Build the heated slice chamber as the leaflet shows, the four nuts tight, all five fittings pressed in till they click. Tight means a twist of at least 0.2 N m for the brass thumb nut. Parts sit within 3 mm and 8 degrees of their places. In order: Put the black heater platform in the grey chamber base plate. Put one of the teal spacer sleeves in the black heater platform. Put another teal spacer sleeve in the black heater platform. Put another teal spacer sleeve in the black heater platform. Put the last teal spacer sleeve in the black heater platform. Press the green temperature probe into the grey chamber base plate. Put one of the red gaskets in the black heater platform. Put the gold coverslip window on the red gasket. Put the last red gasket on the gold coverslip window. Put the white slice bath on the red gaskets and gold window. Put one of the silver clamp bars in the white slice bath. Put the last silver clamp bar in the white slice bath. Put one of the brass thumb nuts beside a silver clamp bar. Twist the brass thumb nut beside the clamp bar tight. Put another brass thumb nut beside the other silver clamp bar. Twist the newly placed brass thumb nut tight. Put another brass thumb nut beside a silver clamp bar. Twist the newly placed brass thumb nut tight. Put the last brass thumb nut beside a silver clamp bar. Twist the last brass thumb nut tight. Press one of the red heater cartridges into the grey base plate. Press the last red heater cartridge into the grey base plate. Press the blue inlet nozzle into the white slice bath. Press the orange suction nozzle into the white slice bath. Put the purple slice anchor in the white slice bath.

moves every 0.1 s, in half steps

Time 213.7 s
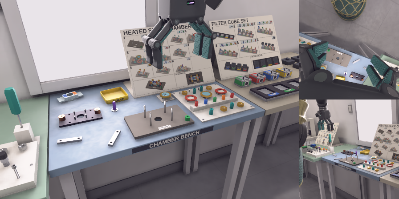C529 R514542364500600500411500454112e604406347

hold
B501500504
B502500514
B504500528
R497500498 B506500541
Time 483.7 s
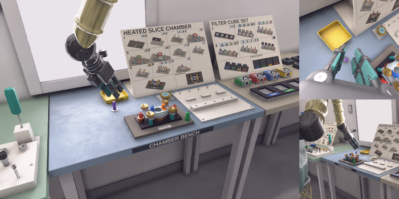C529 R462594434526585546587500451026e516448384

hold
hold
R501516498
R502532501
R502534501
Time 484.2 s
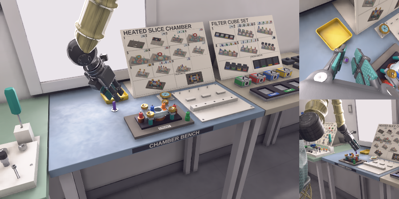C529 R462598434526585546587500451026e514450384

R500522500
R501508498
hold
hold
R500500500500500500474
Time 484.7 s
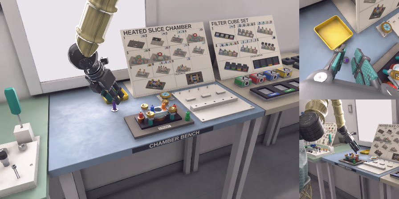C529 R462600434526585546587500451026e513452384

R500500500
hold
hold
hold
hold
R508480496500508500500
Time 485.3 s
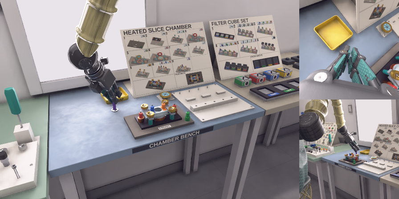C529 R462600434526585546587500451007e513452384

R517462491500516500500
R536452480500524500500
R555454469500530500500
R571454462500534500500
R580454456500534497500e541448489
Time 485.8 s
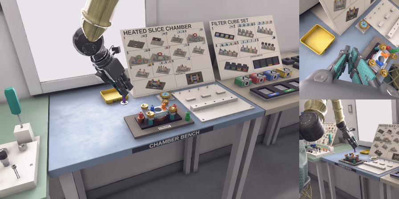C529 R476588427536585538572501431007e519441381

R584454454500534497500
R586456456498536499500
R587456454498536499500
R586460456500534497500
R578476459500532497500
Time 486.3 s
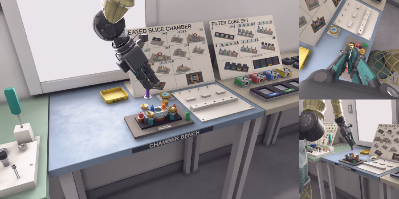C529 R497578416545585527550501413007e532427377

R563496465498530499500
R536518480498520499500
R512532494e485520516
R503530500500504497500e483522515
R500520500500502500500
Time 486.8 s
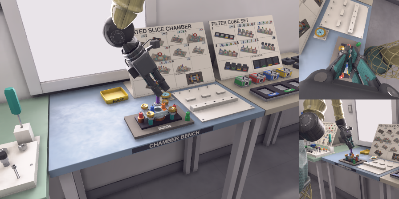C529 R505582412550585519536500407007e532428378

hold
hold
hold
hold
R500512500
R503522500
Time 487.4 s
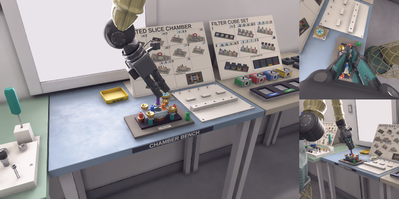C529 R505583412549585519536500407007e531429379

R500522500
R500514500
R501510498
R501510498
R500508500
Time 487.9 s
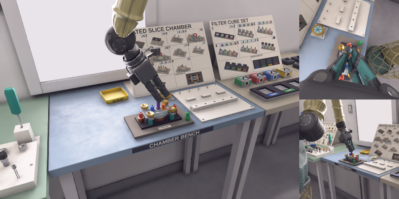C529 R505587412549585519536500407007e529431379

R500508500
R502508501
hold
hold
R502500501
R502492501
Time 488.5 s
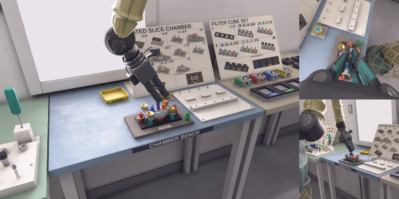C529 R505588412549585519536500407007e529431379

R503492500
R501494498
hold
hold
hold
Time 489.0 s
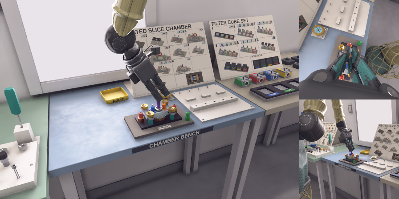C529 R505587412549585519536500407007e529431379

hold
hold
R498502499
hold
R498502499
R500506500
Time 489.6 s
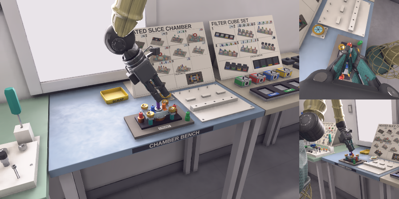C529 R505587412549585519536500407007e529431379

R500510500
R500508500
hold
hold
R502512501
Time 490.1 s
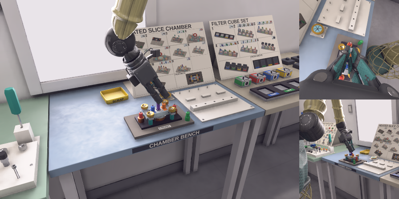C529 R505589412549585519536500407007e528432379

R502524501
R502524501
R503516500501500498511
R501506498
hold
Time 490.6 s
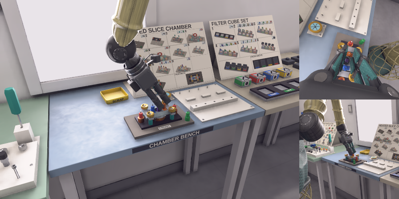C529 R506593412550585519536500407018e525435380

hold
R500500500
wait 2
R498472499
R497444498500500500540
R489432494499500502540
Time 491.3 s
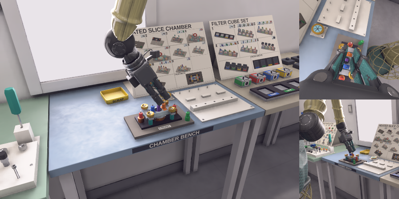C529 R505587412550585519536500407018e528431378

R482436491500500500540
R472440491500500500540e529472489
R469442488500500500540
R469442488500500500540
R471446488500500497526
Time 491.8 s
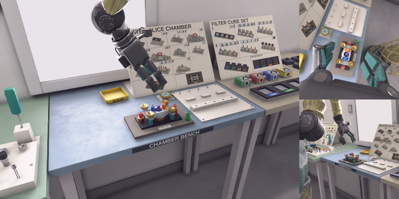C529 R499572409549585520536501407086e536423375

R475456490
R485472493
R492488497
R498496499
hold
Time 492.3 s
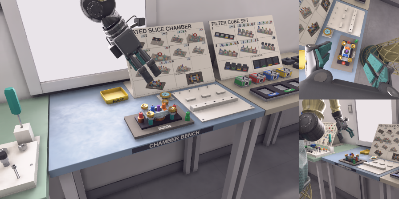C529 R494564408550585519536500407100e538421373

hold
R500500500
hold
R499500502
hold
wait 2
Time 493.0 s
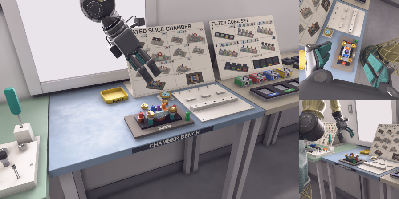C529 R494564408550585519536500407100e538421373

R501500498
hold
hold
R500500500
hold
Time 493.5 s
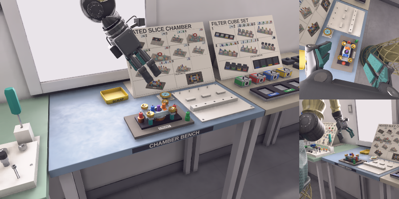C529 R494564408550585519536500407100e538421373

done
